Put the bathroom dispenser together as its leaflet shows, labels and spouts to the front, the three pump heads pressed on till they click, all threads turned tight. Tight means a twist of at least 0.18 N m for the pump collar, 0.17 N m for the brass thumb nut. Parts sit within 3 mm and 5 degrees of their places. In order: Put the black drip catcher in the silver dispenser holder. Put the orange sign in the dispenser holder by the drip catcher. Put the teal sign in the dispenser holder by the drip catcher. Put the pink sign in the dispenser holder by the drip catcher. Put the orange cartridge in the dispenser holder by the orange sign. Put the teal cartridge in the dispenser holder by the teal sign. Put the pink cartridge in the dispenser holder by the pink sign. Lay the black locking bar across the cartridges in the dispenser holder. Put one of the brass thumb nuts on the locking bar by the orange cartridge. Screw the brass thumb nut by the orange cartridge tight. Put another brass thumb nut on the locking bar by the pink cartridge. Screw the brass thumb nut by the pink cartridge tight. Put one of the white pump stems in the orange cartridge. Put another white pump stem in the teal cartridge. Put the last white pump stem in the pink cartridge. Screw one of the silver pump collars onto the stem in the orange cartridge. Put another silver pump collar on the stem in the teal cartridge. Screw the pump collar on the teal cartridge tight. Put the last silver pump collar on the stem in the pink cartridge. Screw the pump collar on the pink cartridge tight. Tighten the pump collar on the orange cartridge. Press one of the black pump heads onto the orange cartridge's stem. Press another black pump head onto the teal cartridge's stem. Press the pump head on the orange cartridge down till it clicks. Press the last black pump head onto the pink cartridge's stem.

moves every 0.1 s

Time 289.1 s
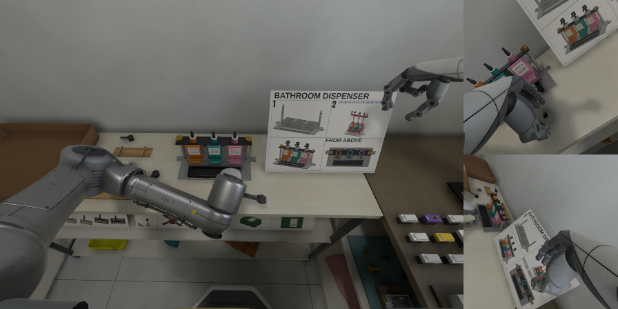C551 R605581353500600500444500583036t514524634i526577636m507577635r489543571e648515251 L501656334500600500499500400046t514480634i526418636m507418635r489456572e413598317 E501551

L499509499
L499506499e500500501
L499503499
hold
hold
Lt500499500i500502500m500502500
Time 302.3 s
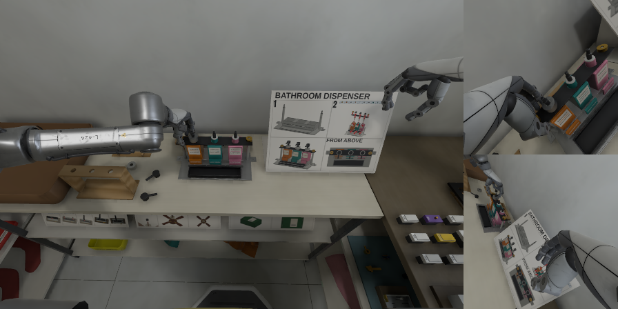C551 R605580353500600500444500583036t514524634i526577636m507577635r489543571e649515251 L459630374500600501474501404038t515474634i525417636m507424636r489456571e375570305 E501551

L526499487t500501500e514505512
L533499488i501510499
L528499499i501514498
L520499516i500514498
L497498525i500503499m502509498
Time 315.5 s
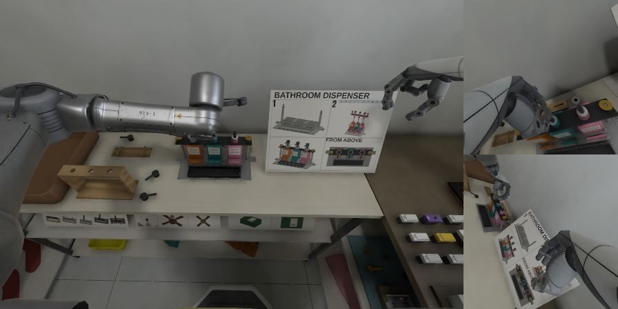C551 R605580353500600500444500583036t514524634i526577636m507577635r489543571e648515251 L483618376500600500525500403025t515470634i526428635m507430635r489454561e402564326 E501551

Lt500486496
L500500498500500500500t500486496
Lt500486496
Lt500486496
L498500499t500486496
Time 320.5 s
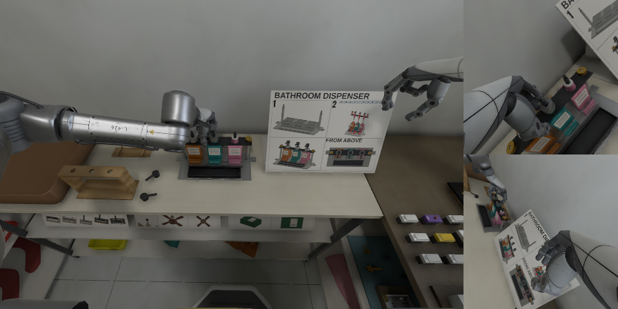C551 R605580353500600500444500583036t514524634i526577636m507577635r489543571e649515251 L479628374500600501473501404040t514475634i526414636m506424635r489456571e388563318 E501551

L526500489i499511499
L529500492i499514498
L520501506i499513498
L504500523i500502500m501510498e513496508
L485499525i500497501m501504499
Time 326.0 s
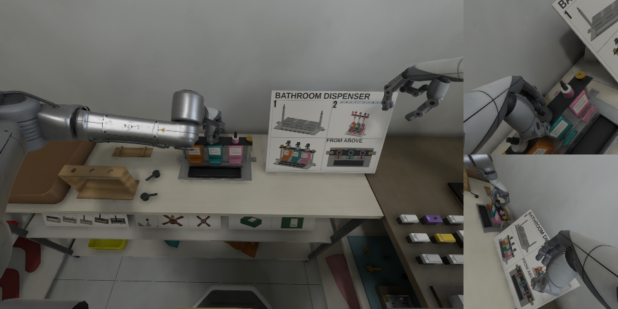C551 R605581353500600500444500583036t514524634i526577636m507577635r489543571e649515251 L483630377500600500473500404034t515474634i526424635m507424635r489456572e393565321 E501551

Lt500501500
hold
hold
hold
L498500499
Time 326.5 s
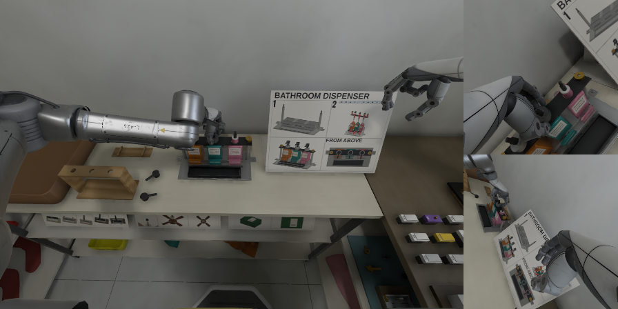C551 R605581353500600500444500583036t514524634i526577636m507577635r489543571e649515251 L483630377500600500473500404035t514475634i526424635m507424635r489456572e393565321 E501551

L498500499
hold
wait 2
Lt500498500i500503500m500503500
Lt501496500i500504500m500504500
Li500504500m500504500
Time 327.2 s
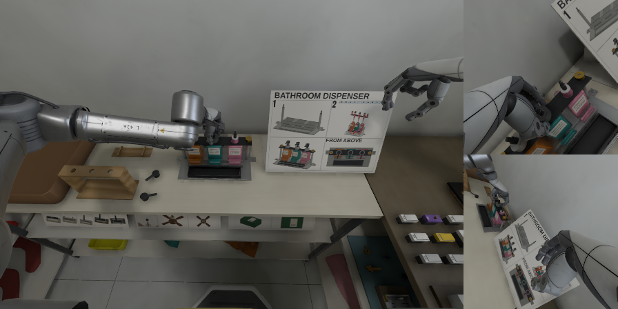C551 R605581353500600500444500583036t514524634i526577636m507577635r489543571e649515251 L483630377500600500473500404033t515474634i526425635m507425635r489456572e393565321 E501551

Lt500497500i500504500m500504500
Lt500501500i499500500m500499500
Lt501489497i499505498m500505498r500500498
Lt502476493i499511497m499511496r500500497
Lt503468488i498516495m499515494r500500497
Lt503470489r500500497
Lt503469489i498517495m500515494r500500497
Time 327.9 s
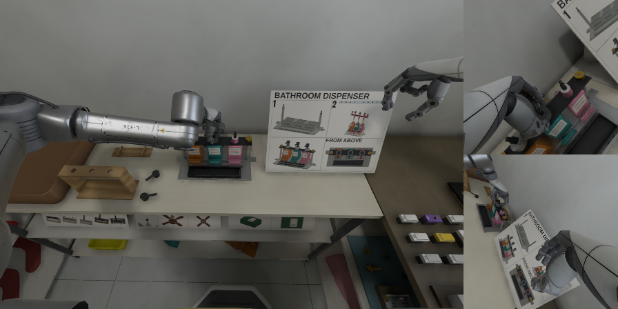C551 R605581353500600500444500583036t514524634i526577636m507577635r489543571e649515251 L483630377500600500473500404025t515469633i525428635m506429634r489456568e393565321 E501551

Lt503470489r500500497
Lt503470489r500500497
Lt501476492i498513496m500511496r500499497
Lt501480494i498511497m500509497r500499497
Lt501481494i498510497r500499497
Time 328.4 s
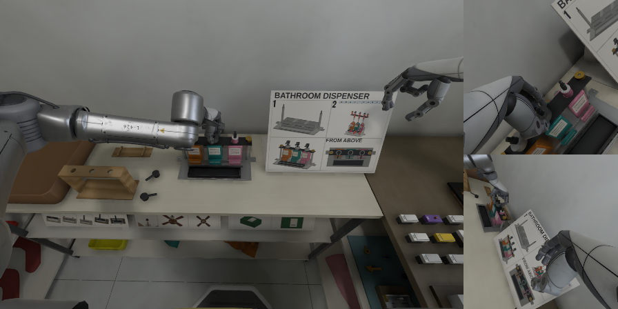C551 R605581353500600500444500583036t514524634i526577636m507577635r489543571e649515251 L483630377500600500473500404025t515470634i526429635m507429635r489455563e393565321 E501551

L500498498t501481494
Lt501481494m499509497r500499498
Lt501481494r500498499
Lt501480494i499511497m499510496
Lt501479494i499512497
L500498499500503500500t501479494
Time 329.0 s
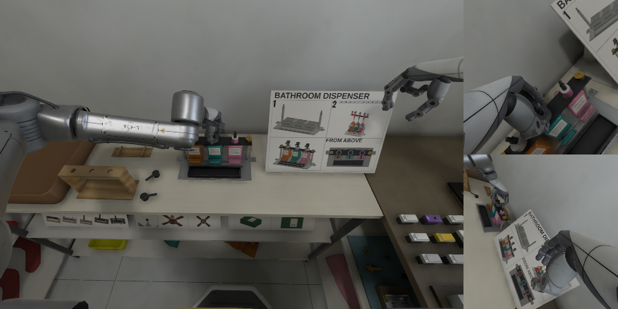C551 R605581353500600500444500583036t514524634i526577636m507577635r489543571e649515251 L483630376500600500473500404025t515470634i526429635m506429635r489453560e393565321 E501551

L500499499500516500500t501479493
L500499498500530500500t501479493
L500498498500537500500t501479494i498510497e490475498
L499499498500539499500t501477492i498512496m501511496
L500499498499539499500t501474491i497513496m501513495
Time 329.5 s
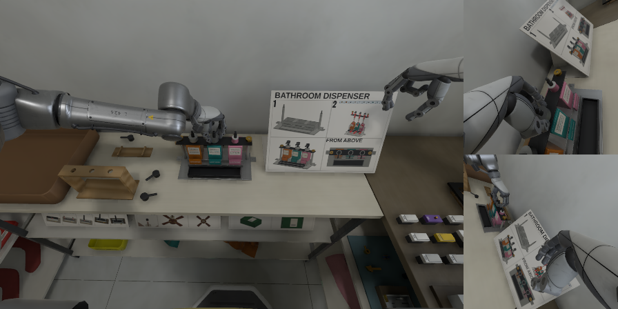C551 R605580353500600500444500583036t514524634i526577636m507577635r489543571e649515251 L483630376499600500424500435024t515469633i526429635m505429634r489453560e389555320 E501551

L500498497499537499500t502471489i497515495m501514495
L501498498500524499500t502471489i498516495e515464509
Re499498504 L502498496t501471489i498518494m501512495
Lt501472490i498517495m501509496
Lt501474491i498516495
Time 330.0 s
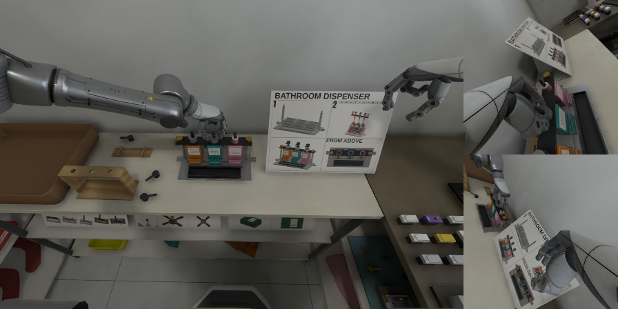C551 R605581353500600500444500583036t514524634i526577636m507577635r489543571e649515250 L483630376500600500409500458023t515469634i525428635m505432634r489453560e393542322 E501551

Lt500479493i499513496m501507497
L502498496t500492498i500505499m500503499
L501498496t500501500i499500500m500499500
L501498496i500499500
Li500499500
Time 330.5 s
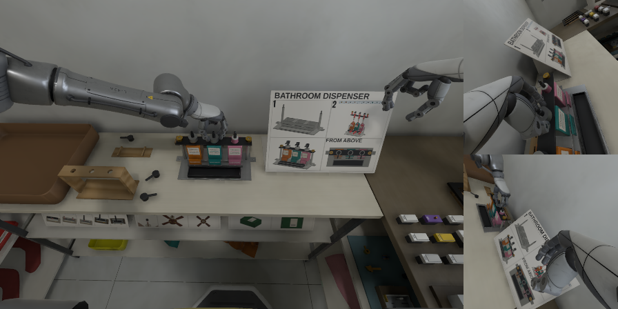C551 R605581353500600500444500583036t514524634i526577636m507577635r489543571e649515250 L483630377500600500409500458028t515472634i525427636m505429635r489453560e393542323 E501551

L500499498t500499500i500499500m500500499
L499499499t500501500i500497500m500498500
L499498499t499504500i500496500m500494500r500501503
L499496498m501494501r500501505
L499495498i500499500m501496500r500501506
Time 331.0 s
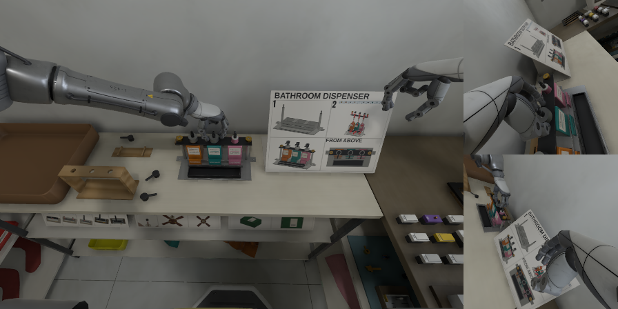C551 R605581353500600500444500583036t514524634i526577636m507577635r489543571e649515251 L483629376500600500409500458037t514476634i525423636m506423635r489454564e393541323 E501551

L499494499m501499500r500501506
Lr500502505
Lr500502504
Lt500499500
L499499498
L499497498t500501500i500498500m500498500
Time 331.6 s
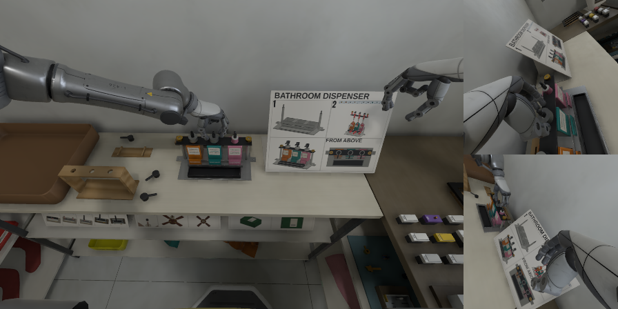C551 R605581353500600500444500583036t514524634i526577636m507577635r489543571e649515251 L483628377500600500409500458037t514476634i525423636m506423635r489457571e393540323 E501551

L499487499t499504500i500496500m500495500
L500476501
L506480513500498500500
L514493528500495500500
L518515535500493500500t500501500
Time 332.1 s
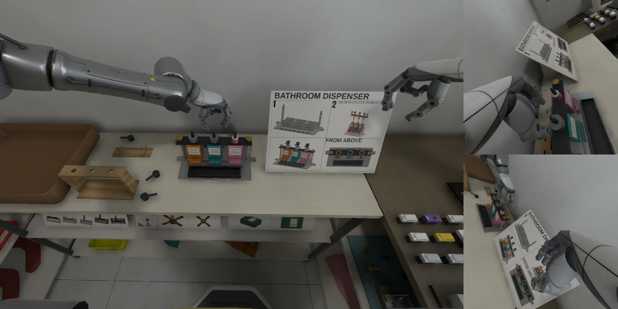C551 R605580353500600500444500583036t514524634i526577636m507577635r489543571e649515251 L485621381500600500410500456045t514479634i525419636m506418635r489457571e397537325 E501551

L519533533500491500500
L519545526501489500500
L520547520501487500500
L519544514502487500500
L516538510502488500500
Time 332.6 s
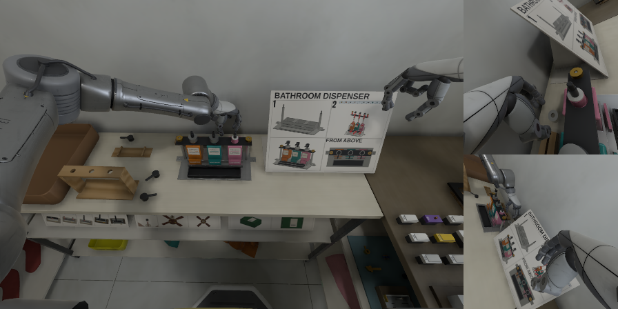C551 R605581353500600500444500583036t514524634i526577636m507577635r489543571e649515250 L496641396500600498420499440046t514480634i525419636m506418635r489457571e413556331 E501551

L510529506502491499500e518533501
L505521503501493499500
L502511501501496500500
L500504499
hold
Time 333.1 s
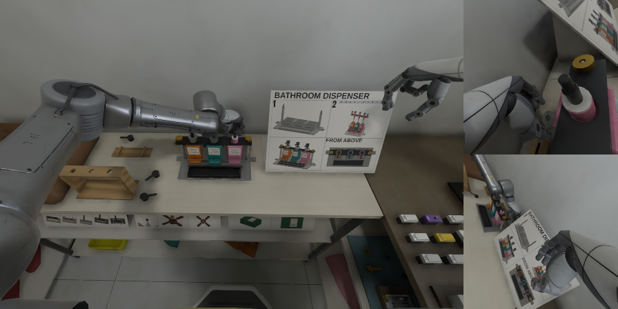C551 R605580353500600500444500583036t514524634i526577636m507577635r489543571e648515250 L500652399500600499428499430046t514480634i525419636m506418635r489457571e418566331 E501551

hold
L499505498
L498511498
L498513498
L499511499
